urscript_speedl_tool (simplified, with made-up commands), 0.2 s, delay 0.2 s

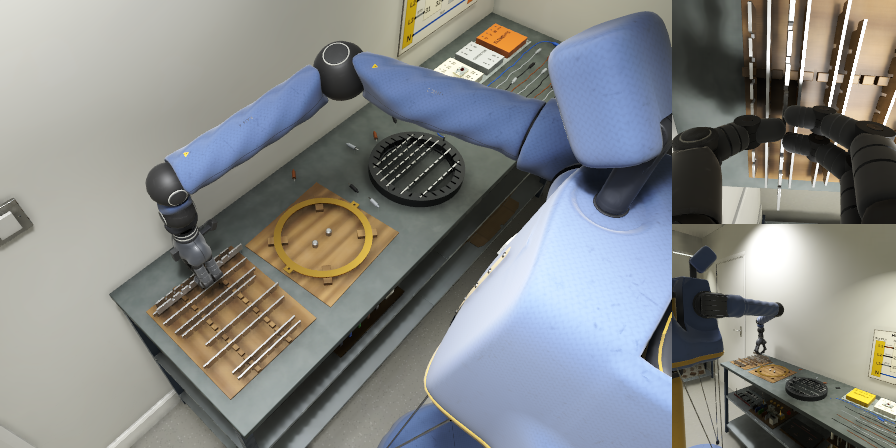R -350 1160 740, -1 100 1, 73 1 -68, 0, tips 0 -10 158, 15 9 161, -15 9 160. Camera 1233, 0 79 62, 100 0 0

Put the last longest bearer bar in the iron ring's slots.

speedl(in_tool([0.236, 0.052, -0.016, 0.00, 0.00, 0.00]), a=5)
rq_move(255)
set_thumb([0.000, 0.000, 0.000])
set_index([0.000, 0.000, 0.000])
set_middle([0.000, 0.000, 0.000])
